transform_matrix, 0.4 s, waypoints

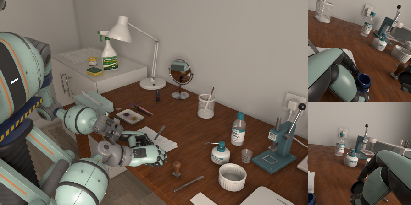R 501 92 809, 36 44 -82, 91 4 41, 18, tips 15 23 124, 15 69 126, 6 44 66, -10 41 59. L 451 178 764, 53 -62 -58, -76 -65 1, 20, tips 16 -22 124, 16 -69 125, 6 -45 63, -10 -43 56. Camera 565 -620 1412, -9 88 -46, 100 9 -3
right matrix: -0.213 0.910 0.356 0.501 0.897 0.038 0.440 0.092 0.387 0.413 -0.824 0.809; gripper: 0.018; thumb: 0.015 0.023 0.124; index: 0.015 0.069 0.126; middle: 0.006 0.044 0.066; ring: -0.010 0.041 0.059
left matrix: 0.381 -0.760 0.526 0.451 -0.437 -0.650 -0.622 0.178 0.815 0.007 -0.580 0.764; gripper: 0.020; thumb: 0.016 -0.022 0.124; index: 0.016 -0.069 0.125; middle: 0.006 -0.045 0.063; ring: -0.010 -0.043 0.056

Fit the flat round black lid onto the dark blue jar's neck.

right matrix: -0.481 0.818 0.315 0.500 0.872 0.409 0.269 0.100 0.091 0.404 -0.910 0.815; gripper: 0.003; thumb: 0.017 0.029 0.123; index: 0.015 0.062 0.124; middle: 0.007 0.044 0.067; ring: -0.010 0.041 0.060
left matrix: 0.382 -0.760 0.525 0.451 -0.436 -0.650 -0.622 0.178 0.814 0.009 -0.580 0.764; gripper: 0.005; thumb: 0.017 -0.034 0.122; index: 0.016 -0.058 0.122; middle: 0.006 -0.045 0.064
